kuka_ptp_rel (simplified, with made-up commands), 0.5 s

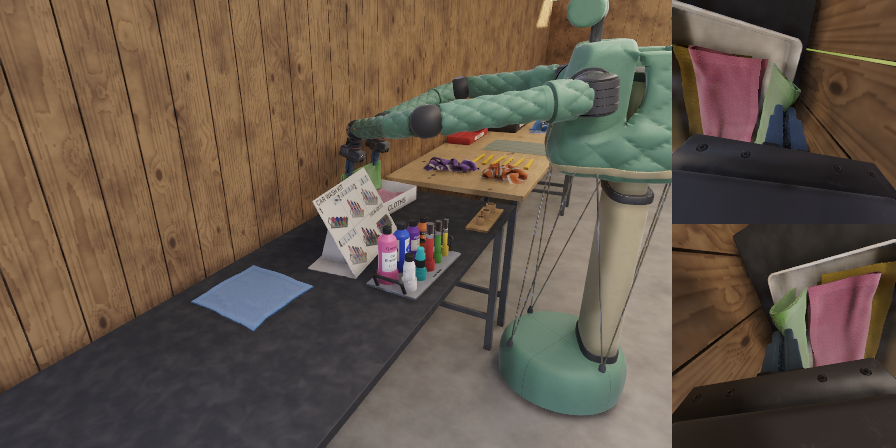R joints 84 34 -98 86 70 -74 -12, 928 -170 179, 24 -9 -97, -90 36 -26, 4. L joints 85 19 -98 67 82 -65 -60, 1002 14 179, 23 -10 -97, 90 -36 25, 5. Torso joints 797. Base. Camera 417 1923 774, 30 -87 -39, -95 -31 -5

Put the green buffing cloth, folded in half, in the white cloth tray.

R: PTP_REL {A1 -0.56, A2 0.19, A3 -0.15, A4 1.63, A5 -0.88, A6 -0.06, A7 1.64}
R: GRIP(0.0)
L: PTP_REL {A1 -0.28, A2 1.41, A3 -0.49, A4 2.86, A5 -1.63, A6 0.45, A7 1.88}
L: GRIP(6.4)
